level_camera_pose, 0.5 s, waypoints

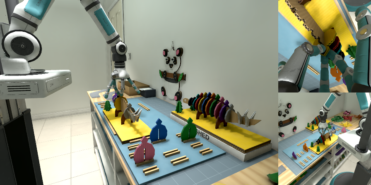R -109 202 856, 0 100 1, -41 -1 91, 7, tips 0 -11 146, 90 -29 145, 7 10 147, -7 10 147, -100 -33 140. Base. Camera 371, 0 22 97, 100 1 0
R473550464500600501459499591007t500500500i500500500m500500500r500500500l500500500 B500500500

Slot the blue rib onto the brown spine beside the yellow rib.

R473548464500600501459499591013t500498500i503499499m502503499r498502499l498499499
